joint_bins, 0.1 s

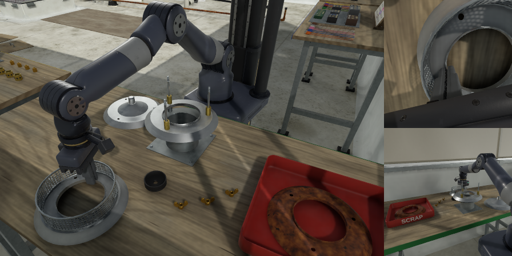R joints -4 63 35 0 82 -114, 699 47 28, 0 0 -100, 88 47 0, 2. Torso joints 424. Base. Camera 891 510 507, -64 -49 -60, -61 79 0

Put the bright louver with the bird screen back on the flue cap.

128 127 127 128 130 128 1 128 128 128 128
